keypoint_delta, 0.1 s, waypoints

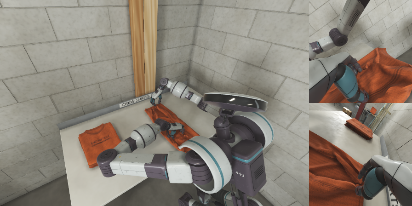R 45 926 1188, 9 99 6, -88 10 -46, 26, tips 21 35 153, 30 81 154, 6 81 154. L 225 969 813, 22 97 13, -84 26 -47, 71, tips 22 -10 153, 30 -102 155, 6 -102 154. Base. Camera 1004, 1 61 79, 100 -2 0

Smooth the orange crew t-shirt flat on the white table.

R500501500503499502496500498t500500500i500500500m500500500 L506501503485503493503502506t500507499i500495500m500496500 B500500500
